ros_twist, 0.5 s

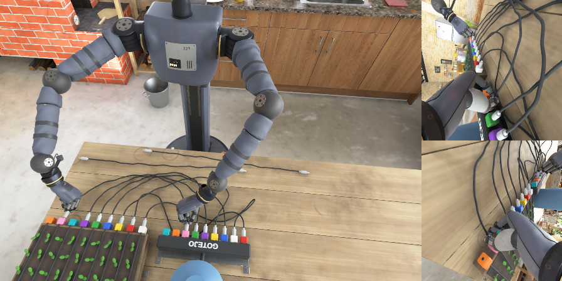R 673 -368 45, 55 -25 -80, -6 94 -34, 0, tips 22 40 125, 21 56 127, 6 45 63, -10 43 56, -22 42 51. L 652 107 45, 53 2 -85, -5 100 0, 0, tips 17 -37 124, 18 -53 126, 6 -45 62, -10 -42 56, -22 -42 51. Base. Camera 971 239 990, -61 -8 -79, -14 99 1

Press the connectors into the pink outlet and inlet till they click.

right_twist: {linear: {x: 0.006, y: -0.003, z: 0.001}, angular: {x: 0.00, y: 0.00, z: 0.00}}
right_gripper: {position: 0.000}
right_thumb: {thumb_x: 0.000, thumb_y: 0.000, thumb_z: 0.000}
right_index: {index_x: 0.000, index_y: 0.000, index_z: 0.000}
right_middle: {middle_x: 0.000, middle_y: 0.000, middle_z: 0.000}
right_ring: {ring_x: 0.000, ring_y: 0.000, ring_z: 0.000}
right_little: {little_x: 0.000, little_y: 0.000, little_z: 0.000}
left_twist: {linear: {x: 0.000, y: 0.000, z: 0.000}, angular: {x: 0.00, y: 0.00, z: 0.00}}
left_gripper: {position: 0.000}
left_thumb: {thumb_x: 0.001, thumb_y: 0.003, thumb_z: 0.001}
left_index: {index_x: 0.001, index_y: -0.005, index_z: 0.001}
left_middle: {middle_x: 0.000, middle_y: 0.000, middle_z: 0.004}
left_ring: {ring_x: 0.000, ring_y: -0.001, ring_z: 0.004}
left_little: {little_x: 0.001, little_y: 0.002, little_z: 0.005}
cmd_vel: {linear: {x: -0.001, y: 0.000}, angular: {z: -0.003}}
